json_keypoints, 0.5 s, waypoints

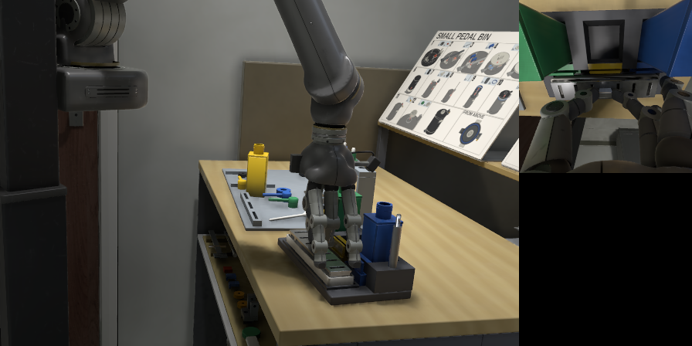R 267 -508 886, -1 -1 -100, -47 -88 1, 18, tips 0 -22 176, 30 99 175, 0 19 177, -30 99 175. Base. Camera -450 -1146 1234, 64 73 -24, 76 -65 6
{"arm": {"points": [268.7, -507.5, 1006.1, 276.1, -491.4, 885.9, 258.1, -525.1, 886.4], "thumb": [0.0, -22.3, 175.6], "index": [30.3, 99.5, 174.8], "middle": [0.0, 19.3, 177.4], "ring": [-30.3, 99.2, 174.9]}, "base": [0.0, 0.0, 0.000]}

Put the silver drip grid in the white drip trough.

{"arm": {"points": [268.6, -507.5, 994.1, 272.8, -497.6, 874.0, 261.4, -518.8, 874.3], "thumb": [0.0, -10.4, 171.3], "index": [30.3, 99.3, 174.9], "middle": [0.0, -0.2, 169.8], "ring": [-30.3, 99.0, 175.0]}}
